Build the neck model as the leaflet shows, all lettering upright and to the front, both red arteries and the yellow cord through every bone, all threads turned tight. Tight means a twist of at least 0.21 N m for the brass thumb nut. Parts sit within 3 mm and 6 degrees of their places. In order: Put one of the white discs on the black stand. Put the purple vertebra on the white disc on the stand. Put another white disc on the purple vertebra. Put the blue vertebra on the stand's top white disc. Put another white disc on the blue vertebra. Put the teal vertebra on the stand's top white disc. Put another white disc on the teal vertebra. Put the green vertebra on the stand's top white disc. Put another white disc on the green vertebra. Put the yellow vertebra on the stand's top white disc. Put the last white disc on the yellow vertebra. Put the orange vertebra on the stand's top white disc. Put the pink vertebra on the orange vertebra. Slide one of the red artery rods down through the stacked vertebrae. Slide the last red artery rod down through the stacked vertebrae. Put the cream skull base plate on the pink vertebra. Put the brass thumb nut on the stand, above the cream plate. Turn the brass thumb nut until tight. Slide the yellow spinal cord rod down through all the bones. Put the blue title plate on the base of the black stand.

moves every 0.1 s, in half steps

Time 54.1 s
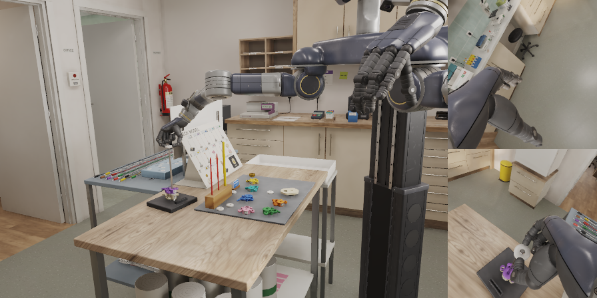C513 R438582606493593465402500519014t518526606i517565608m506545567r490541558l478541553e494517554 L563519393500600500592500540096t515512623i521394624m504394625r487393622l472396602e645519393

hold
hold
hold
R502524501e500506503
R502554501e498522509
R502582501e500546513
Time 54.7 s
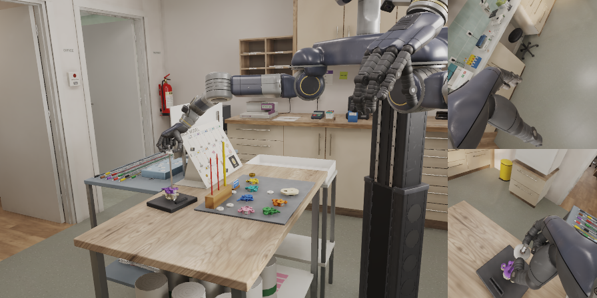C513 R438590606493593465402500519014t518526606i517565608m506545567r490541558l478541553e494519555 L563519393500600500592500540096t515512623i521394624m504394625r487393622l472396602e644519393

R502600501e503556515
R503608502t499501499i501495498r500500501e507560521
R503608502t499502499e510562523
R504600501t499503499i501494498m500500499r499501499e511560524
R503586500i501494497m500500498l500500499e513552523
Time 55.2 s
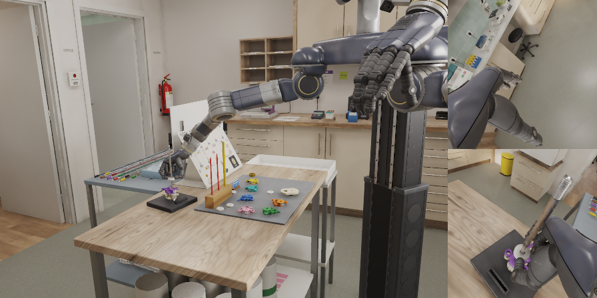C513 R438619606493593464402500519013t517526607i517565608m506545566r490542559l478541553e496535561 L563519393500600500592500540096t515512623i521394624m504394625r487393622l472396602e645519393

R502562501t500504498i501493497m500500497r500501498l500501498e512538517
R502538501i501492497r500501498e507524513
R503516500
Rt499502498i501494497m500500499
Rt499501499
